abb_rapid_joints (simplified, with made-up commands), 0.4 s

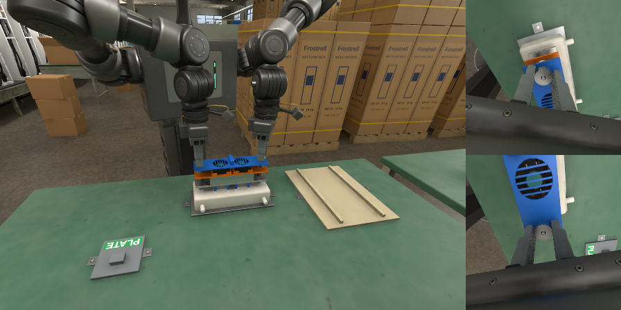R joints 114 15 -107 125 -69 13 123, 408 -104 159, 0 0 -100, 97 -25 0, 25. L joints 124 5 -127 111 -47 21 -124, 465 77 159, 0 0 -100, 68 -73 0, 24. Torso joints 691. Base. Camera 919 -282 472, -76 43 -48, 48 88 2
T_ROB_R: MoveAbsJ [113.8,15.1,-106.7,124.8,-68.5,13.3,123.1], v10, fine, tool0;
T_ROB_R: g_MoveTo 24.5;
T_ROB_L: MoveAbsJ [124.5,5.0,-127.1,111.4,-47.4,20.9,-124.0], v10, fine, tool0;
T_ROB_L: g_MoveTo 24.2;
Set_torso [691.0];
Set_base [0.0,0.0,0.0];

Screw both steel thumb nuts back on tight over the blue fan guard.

T_ROB_R: MoveAbsJ [112.8,15.3,-105.7,124.7,-69.7,12.9,163.7], v10, fine, tool0;
T_ROB_R: g_MoveTo 0.0;
T_ROB_L: MoveAbsJ [126.1,3.6,-130.3,111.7,-43.5,21.3,-164.0], v40, fine, tool0;
T_ROB_L: g_MoveTo 0.0;
Set_torso [692.6];
